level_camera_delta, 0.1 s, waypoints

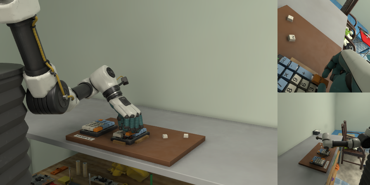R -31 431 1214, 1 100 0, 82 -1 -57, 6, tips 17 28 107, 19 55 108, 6 43 72, -9 41 64, -21 40 58. Base. Camera 485, 0 22 97, 100 1 0

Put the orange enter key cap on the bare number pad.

R501507498500500500499t500499500i500499500m500500500r500499501l500500500 B500500500
